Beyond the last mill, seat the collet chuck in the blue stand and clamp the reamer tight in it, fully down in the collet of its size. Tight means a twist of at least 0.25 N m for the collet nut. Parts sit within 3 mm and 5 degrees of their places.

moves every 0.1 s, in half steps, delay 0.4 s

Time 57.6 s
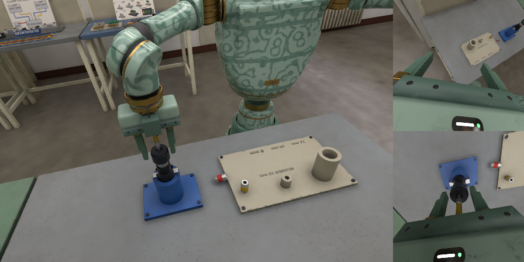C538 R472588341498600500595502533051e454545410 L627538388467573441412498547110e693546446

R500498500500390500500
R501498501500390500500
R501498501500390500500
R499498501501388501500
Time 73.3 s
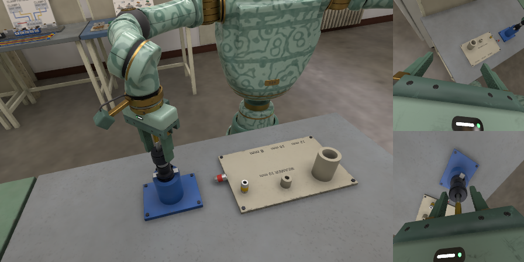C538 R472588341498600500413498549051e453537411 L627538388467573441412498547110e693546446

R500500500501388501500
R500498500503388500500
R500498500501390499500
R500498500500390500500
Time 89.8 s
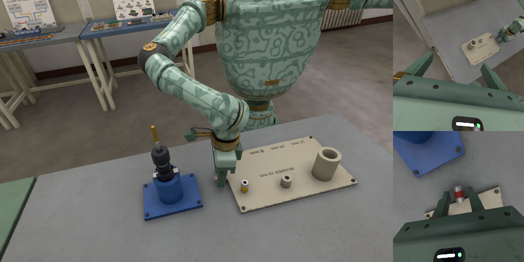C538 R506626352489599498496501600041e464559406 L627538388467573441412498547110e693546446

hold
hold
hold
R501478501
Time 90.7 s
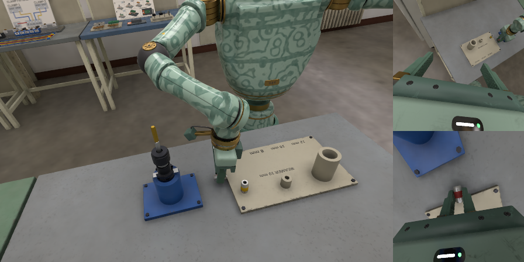C538 R506624352489599498496502600019e464558406 L627538388467573441412498547110e693546446

R590500538499502527500e598480460
R580508534501502523500e598484469
R553520522500502514500
R527526512500502506500
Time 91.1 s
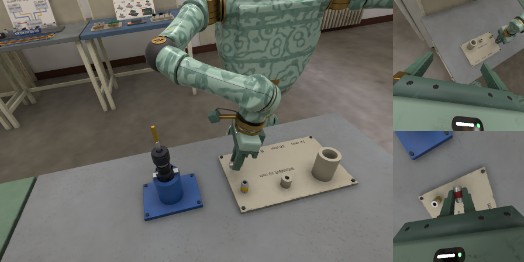C538 R519618357476597498497501600019e471554401 L627538388467573441412498547110e693546446

R509522505
R501508501500500500500
hold
hold
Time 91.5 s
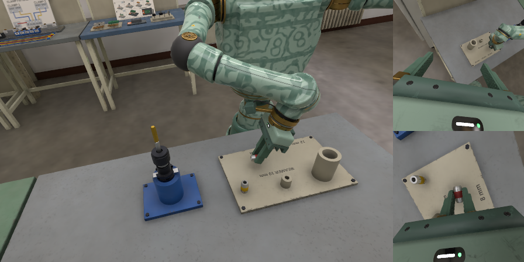C538 R533621363463593499499501600019e489551395 L627538388467573441412498547110e693546446

R499502501
R497506500
R499510499
R500510500500500500522
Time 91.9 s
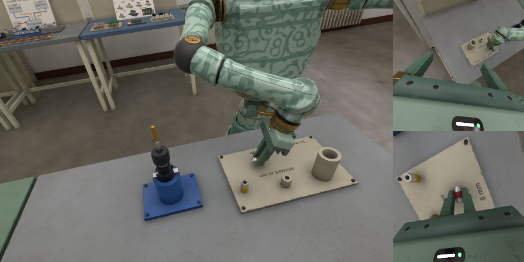C538 R534623363462593499499501600019e491553395 L627538388467573441412498547110e693546446

hold
hold
hold
hold
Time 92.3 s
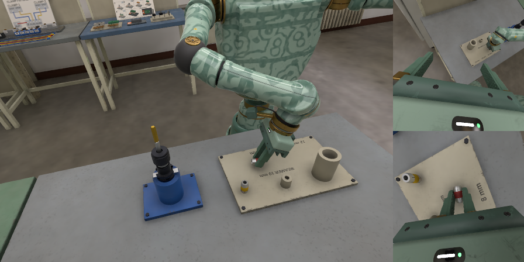C538 R534624363462593499499501600019e491554395 L627538388467573441412498547110e693546446

R497496500500500492500
R497492500499500483500
R496490502499500475500
R497488500500500467500
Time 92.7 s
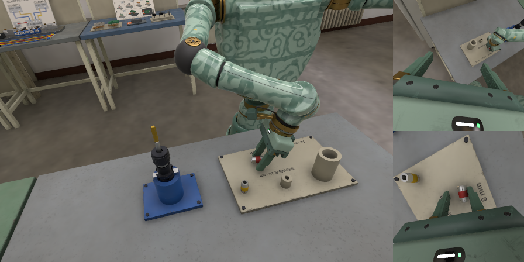C538 R534625363462593499499501600041e492555395 L627538388467573441412498547110e693546446

R497490500500500465500
R497494500500500465500e438514524
R496496502500500465500
R497496500500500465500
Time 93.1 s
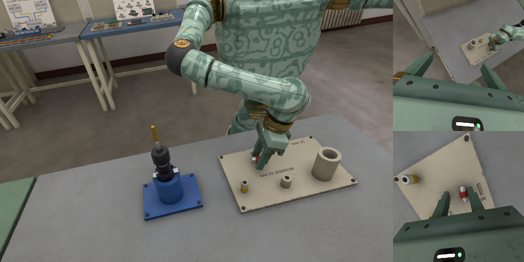C538 R533623363475597498499501600041e485555397 L627538388467573441412498547110e693546446

R497496500499500463500
R497498500499500463500
R496498502500500465500
R496500502500498465500
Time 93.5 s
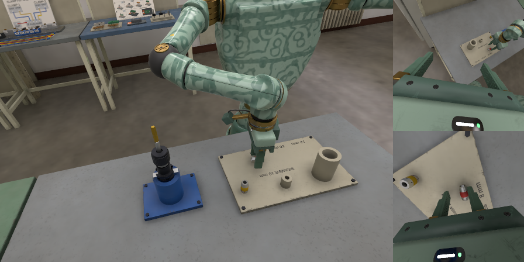C538 R533622363501600499499501600041e473559402 L627538388467573441412498547110e693546446

R497500500500500465500
R497500500500500465500
R497498500499500463500
R496498502499500466500
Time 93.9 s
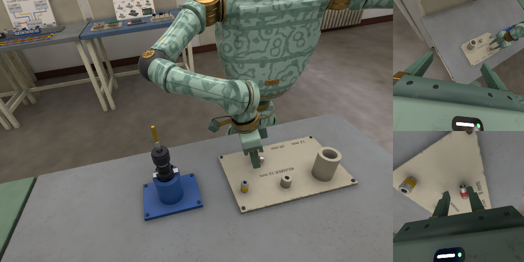C538 R533621363526596499499501600041e463564409 L627538388467573441412498547110e693546446

R496500502499500472500
R497500500499500480500
hold
hold
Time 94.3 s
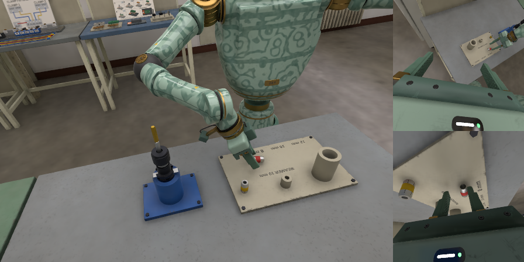C538 R532621363550586500499501600041e456569416 L627538388467573441412498547110e693546446

hold
R506504514501502499500
R511510524
R511514521
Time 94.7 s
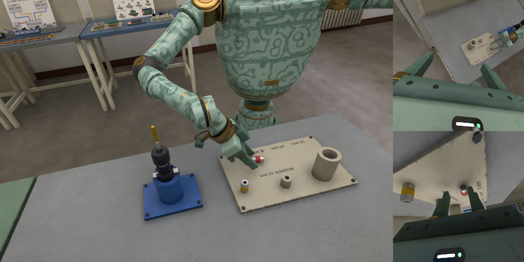C538 R532621363560580500499501600041e453572420 L627538388467573441412498547110e693546446

R509512508
hold
hold
hold
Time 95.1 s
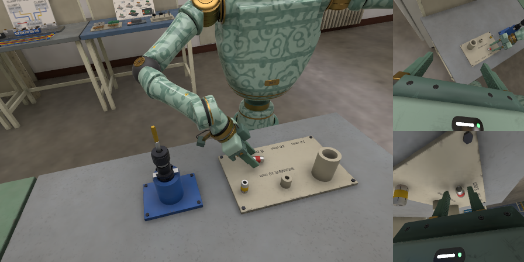C538 R533623366561580500500501600041e453573422 L627538388467573441412498547110e693546445

R501498501500500500460
hold
R500500500
hold
hold
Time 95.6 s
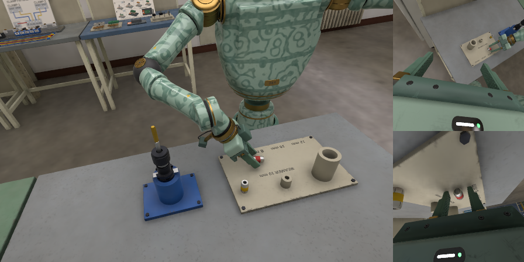C538 R534624367561580500500501600041e453574422 L627538388467573441412498547110e693546445

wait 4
R500502500
hold
hold
R500484500502500504500
R497470500500500508500
R494472497501498520500
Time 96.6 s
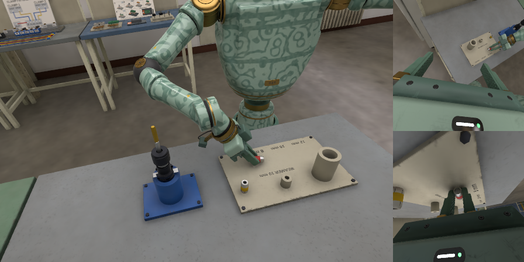C538 R534624366561580500500501600018e453574422 L627538388467573441412498547110e693546446

R491484495499498530500
R491492492500498535500
R490496493501498537500
R488496492500500538500
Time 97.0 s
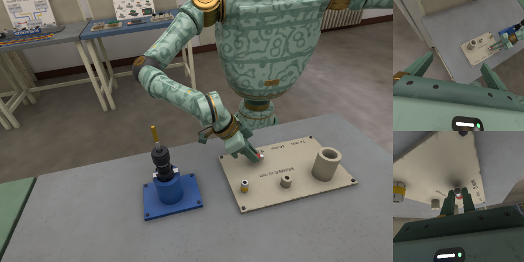C538 R533621366557582500500501600018e453572421 L627538388467573441412498547110e693546445

R487496490500500538500
R487496490500498538500
R487496490500498538500
R487496490500498538500
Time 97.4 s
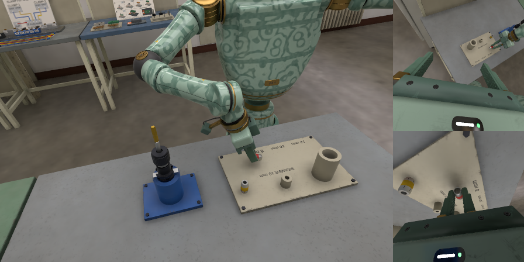C538 R531619365535594501498500600018e457566414 L627538388467573441412498547110e693546445

R488496492500500538500
R487496490500500538500
R487496490500498538500
R487496490498498537500
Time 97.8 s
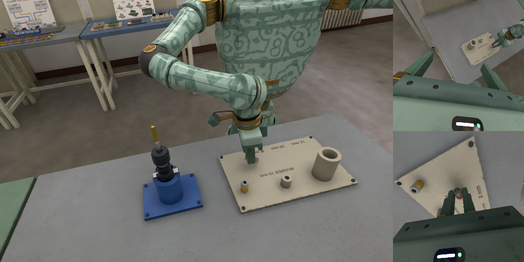C538 R528619362508600500498500600018e464560406 L627538388467573441412498547110e693546445

R487494490498498537500
R487494490500500538500
R488494492500500538500
R490496490498498537500e566474482
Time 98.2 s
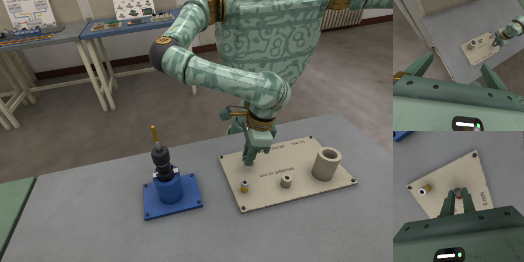C538 R526619360480598499497500600018e474554400 L627538388467573441412498547110e693546445

R488494489498498537500e572472485
R488494489498498537500e572480491
R490494490498498537500
R490498493498500537500
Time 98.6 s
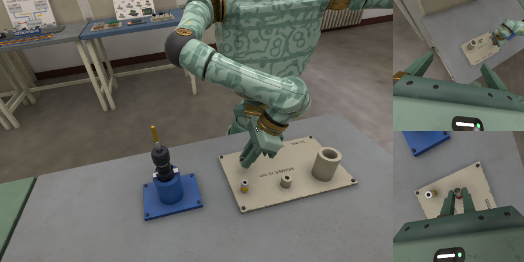C538 R523618358458591499497500600018e486548395 L627538388467573441412498547110e693546445

R490500493500500535500
R494506495499498527500
R497512497498498517500
hold
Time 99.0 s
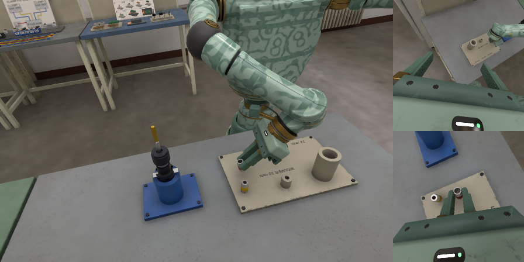C538 R520617355432574497496500600018e501544393 L627538388467573441412498547110e693546446

R499502499500500503500
hold
hold
R499506501
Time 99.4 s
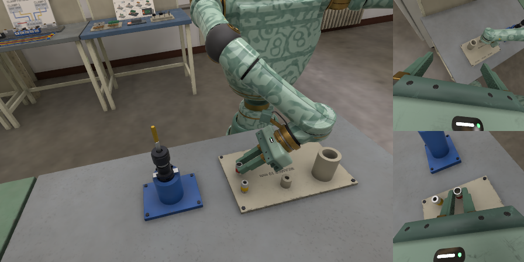C538 R519619354421561496495500600018e512548394 L627538388467573441412498547110e693546446

R496512502
R496512502
R499508501500500500517
hold
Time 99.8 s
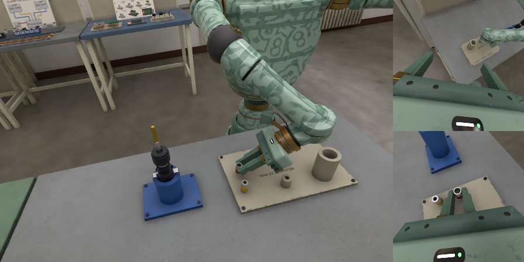C538 R519619354420560496495500600018e513548394 L627538388467573441412498547110e693546446

R500504500
hold
R501498501500498497500
R501498501501494493500
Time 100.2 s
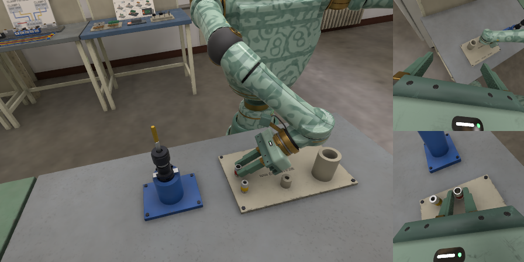C538 R518621354420560497496500600035e513550394 L627538388467573440412498547110e693546446

R499498501505490486500
R497498500509486479500
R499498499509482473500
R500498500510480471500
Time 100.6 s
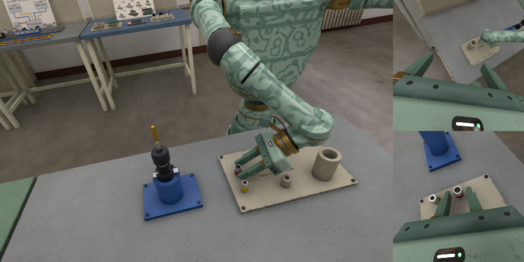C538 R519622354421561496494500600035e513550394 L627538388467573441412498547110e693546446

R501496501512478470500
R500496500512478470500
R500498500512480470500
R499498501512480470500
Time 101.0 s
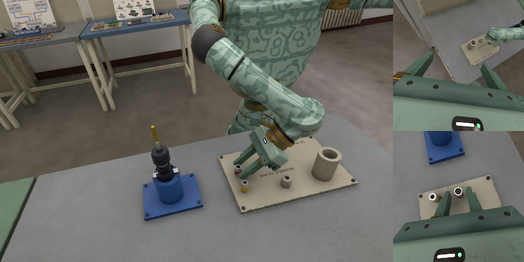C538 R519621354433573492483495598035e503547393 L627538388467573441412498547110e693546446

R499498501512480470500
R500498500510478469500
R500498500509478470500
R500498500510480471500
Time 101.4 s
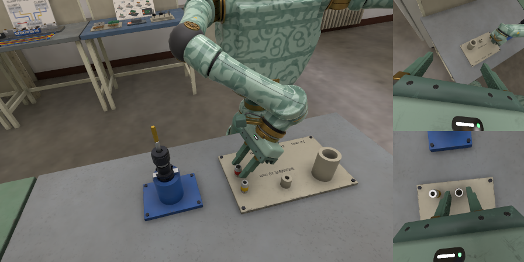C538 R519621354451587490466492594035e490545394 L627538388467573441412498547110e693546446

R499498501512480470500
R500498500512480470500
R500496500510480471500
R500498500508484477500
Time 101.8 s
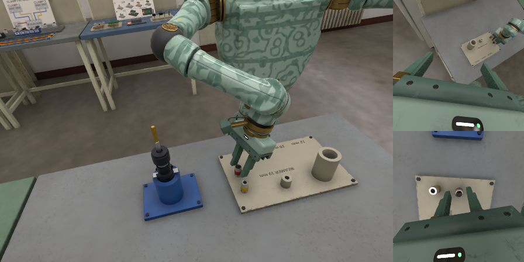C538 R519620354473596491450494587035e477546397 L627538388467573441412498547110e693546446

R500498500505488483500
R499500501504494490500
R499498501501498496500
hold
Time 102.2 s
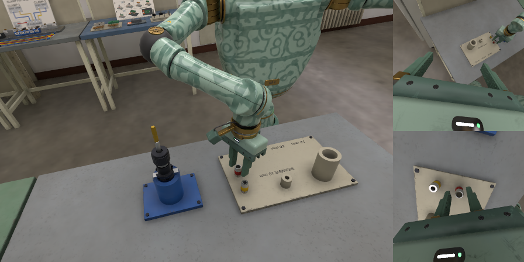C538 R519620354494600497438499578035e469548401 L627538388467573441412498547110e693546446

hold
R502500504
R502500504501500501465
R502500504
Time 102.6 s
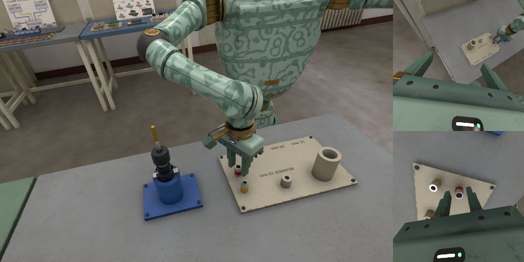C538 R519620354500600499434501575035e467549403 L627538388467573441412498547110e693546446

hold
hold
R499500501500506500500
R499500501500532500500
R499500501500564500500
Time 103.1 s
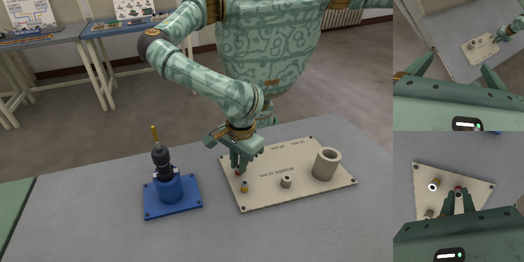C538 R519620354499600499434500576018e467549403 L627538388467573441412498547110e693546446

R500500500500588500500
R500500500500598500500
R501500501500602500500
R500500503500604500500
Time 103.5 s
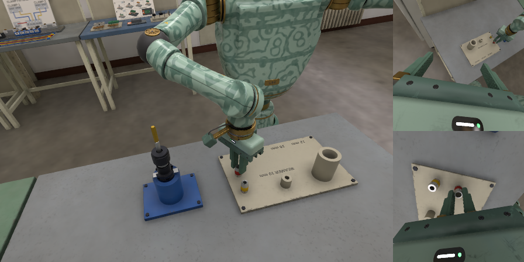C538 R519620355499600499442500581019e467549403 L627538388467573441412498547110e693546446

R499500501500596500500
R499500501500582500500
R500500500500550500500
hold
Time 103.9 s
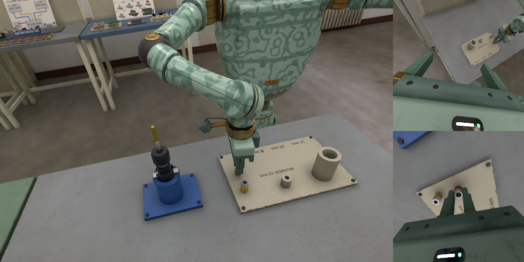C538 R519620354499600499506501600019e467552403 L627538388467573441412498547110e693546446

hold
hold
R500500503500500500518
hold
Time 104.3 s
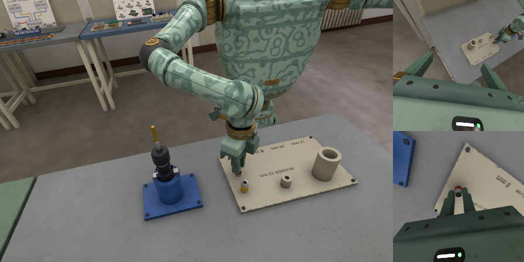C538 R519620354499600500559501581019e466555404 L627538388467573441412498547110e693546446

hold
hold
R500488500
R500468500
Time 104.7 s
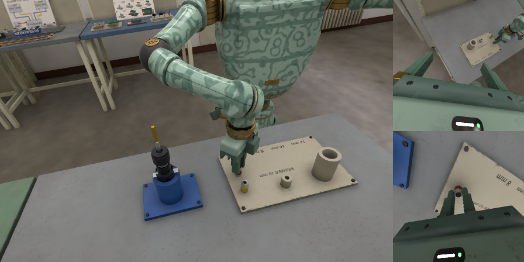C538 R519620355499600500560501580032e467555404 L627538388467573441412498547110e693546446

R500446503496500499500
R500430506489500498500
R498418514479500496500
R496414524473500497500
R496416540470500497500
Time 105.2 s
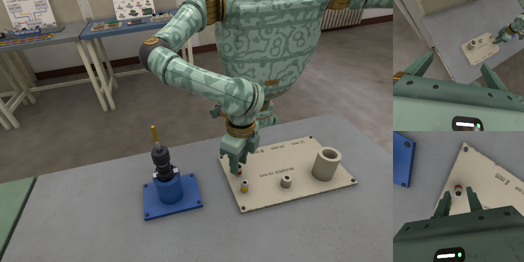C538 R519617355499600500560501580037e466554404 L627538388467573441412498547110e693546446

R494422553467500497500
R493438554473500497500
R494458544483500498500
R497478530492500500500
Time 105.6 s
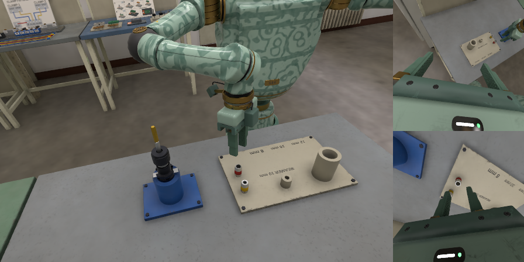C538 R519601357502599486560510579037e458547408 L627538388467573441412498547110e693546446

R499492513497500500500
hold
hold
hold
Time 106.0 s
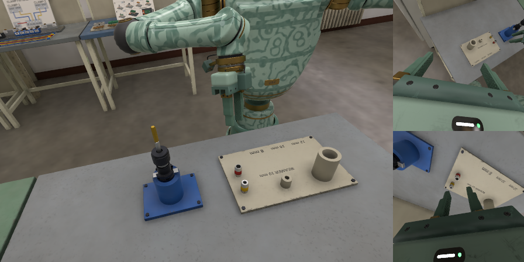C538 R518589367504595468560523576037e449543415 L627538388467573441412498547110e693546446

hold
hold
hold
hold
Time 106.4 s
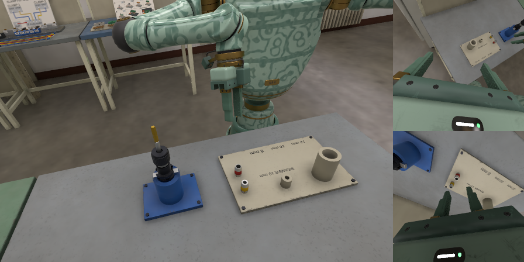C538 R517587369504594466560525576037e448543416 L627538388467573441412498547110e693546446

hold
hold
hold
hold
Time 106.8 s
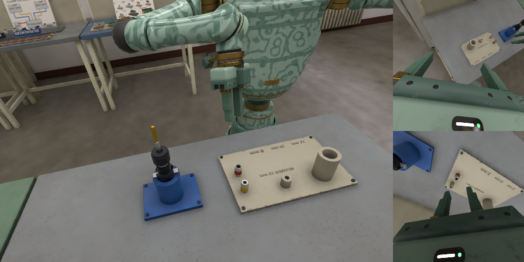C538 R517587369504594466560525576037e448543416 L627538388467573441412498547110e693546446

hold
hold
hold
hold
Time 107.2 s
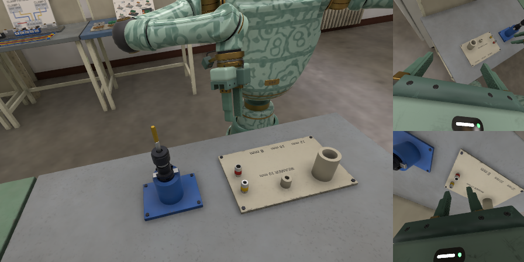C538 R517587369504594466560525576037e448543416 L627538388467573441412498547110e693546446

done
